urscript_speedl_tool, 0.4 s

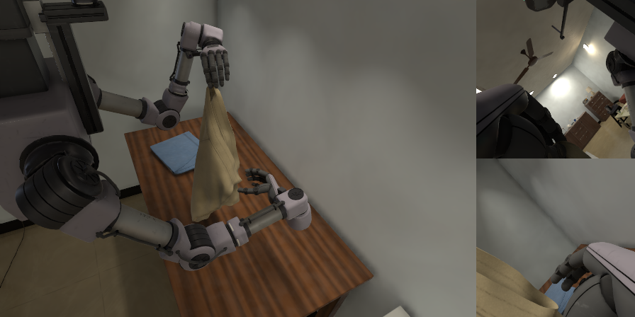R 54 673 686, -94 18 30, 30 0 95, 75, tips 15 2 125, 25 91 126, 5 91 125, -15 92 122, -37 91 108. L -58 347 744, 20 70 -69, 4 70 72, 0, tips 17 -47 121, 21 -58 125, 5 -56 124, -11 -52 122, -29 -53 109. Base. Camera 1015, 3 64 77, 100 -4 0

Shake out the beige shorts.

speedl(in_tool([0.006, -0.004, 0.052, 0.00, 0.00, 0.00]), a=5) # right
rq_move(57) # right
set_thumb([0.000, 0.000, 0.000]) # right
set_index([0.000, 0.000, 0.000]) # right
set_middle([0.000, 0.000, 0.000]) # right
set_ring([0.000, 0.000, 0.000]) # right
set_little([0.000, 0.000, 0.000]) # right
speedl(in_tool([0.000, 0.000, 0.000, 0.00, 0.00, 0.00]), a=5) # left
rq_move(255) # left
set_thumb([0.000, 0.000, 0.000]) # left
set_index([0.000, 0.000, 0.000]) # left
set_middle([0.000, 0.000, 0.000]) # left
set_ring([0.000, 0.000, 0.000]) # left
set_little([0.000, 0.000, 0.000]) # left
set_base([0.000, 0.000, 0.000])
